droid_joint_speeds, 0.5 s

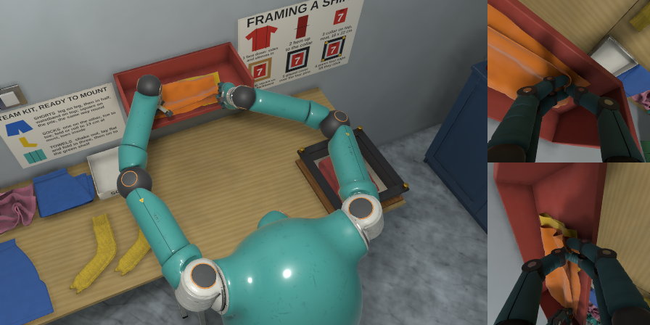R joints 90 41 -57 86 46 -79 -120, 669 -83 368, 76 3 -65, -65 -2 -76, 0, tips 0 -2 144, 12 5 146, -12 3 146. L joints 100 37 -60 49 -107 84 154, 696 166 360, 43 -1 -90, -48 85 -23, 0, tips 0 3 142, 12 -9 147, -12 -6 146. Torso joints 486. Base. Camera -374 307 1491, 53 -25 -81, -41 -91 1

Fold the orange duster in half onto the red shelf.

[0.00, 0.00, -0.01, 0.04, -0.02, -0.03, 0.05, 1.00, 0.000, 0.000, 0.000, 0.000, 0.000, 0.000, 0.000, 0.000, 0.000, 0.00, 0.00, 0.00, 0.03, 0.00, 0.00, 0.03, 1.00, 0.000, 0.000, 0.000, 0.000, 0.000, 0.000, 0.000, 0.000, 0.000, 0.000, 0.000, 0.000, 0.000]
